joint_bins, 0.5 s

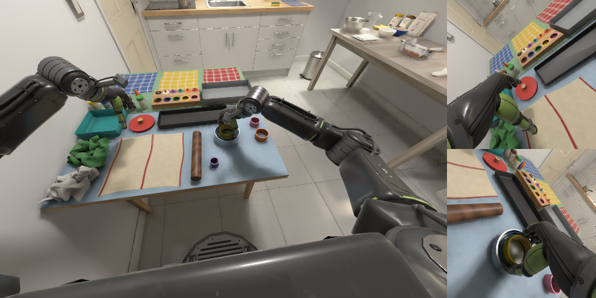R joints 63 34 -63 95 55 -67 22, 555 -95 51, -1 0 -100, 84 54 -1, 67, tips 15 7 124, 21 89 125, 4 89 125, -12 84 122, -28 85 109. L joints 79 53 -68 94 61 -75 39, 583 282 153, -1 0 -100, -100 0 1, 96, tips 15 12 123, 21 -106 124, 4 -106 125, -13 -107 122, -28 -104 102. Torso joints 337. Base. Camera 97 -10 518, 60 -9 -79, -14 -99 0

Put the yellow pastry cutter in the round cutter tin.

129 128 128 128 128 128 128 216 128 116 128 129 136 128 128 134 128 128 137 128 128 135 127 128 128 128 128 128 128 128 255 128 128 128 128 128 128 128 128 128 128 128 128 128 128 128 128 128 128 128
